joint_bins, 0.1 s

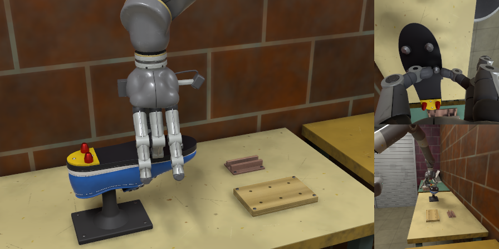R joints 1 47 36 93 -49 60 -119, 602 244 178, 0 0 -100, -87 50 0, 15, tips 0 -21 159, 30 106 172, 0 17 161, -30 105 171. Torso joints 826. Base. Camera -113 767 626, 70 -59 -41, -65 -76 -1

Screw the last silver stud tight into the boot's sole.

134 132 137 128 117 132 92 24 128 129 127 128 131 126 128 128 128 128 131 126 129 128 128 128
